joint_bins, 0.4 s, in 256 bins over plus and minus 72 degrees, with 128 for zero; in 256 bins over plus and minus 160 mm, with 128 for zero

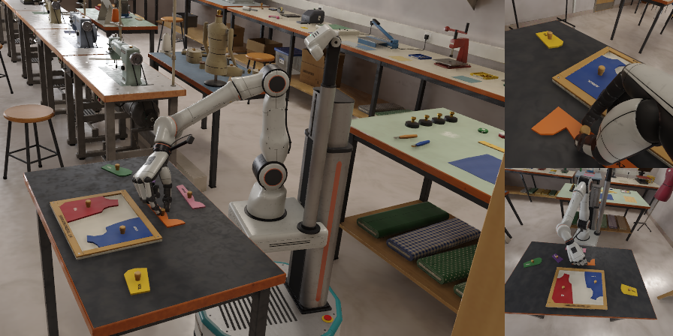R joints 5 -3 125 39 61 -81, 495 146 832, -20 36 -91, 83 55 4, 2, tips 21 50 177, 22 84 178, 9 62 98, -14 58 87, -30 57 79. Torso joints 294. Base. Camera 754 1751 1711, -31 -86 -40, -95 30 8

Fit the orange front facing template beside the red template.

128 127 127 126 129 130 0 128 128 128 128 128 128 128 128 128 128 129 127 128 128 128 128 128 128 128
